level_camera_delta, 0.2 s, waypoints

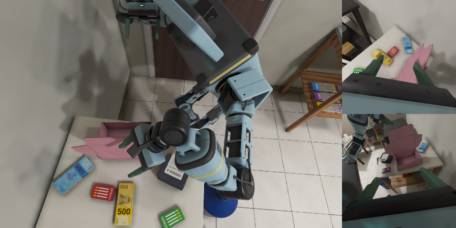R -105 581 644, -4 50 -87, -100 5 7, 110. L -116 591 140, -65 73 -21, -38 -8 92, 81. Base. Camera 921, 2 90 44, 100 -2 0

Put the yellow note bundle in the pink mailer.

R500500500 L495528461505482495500 B500500500
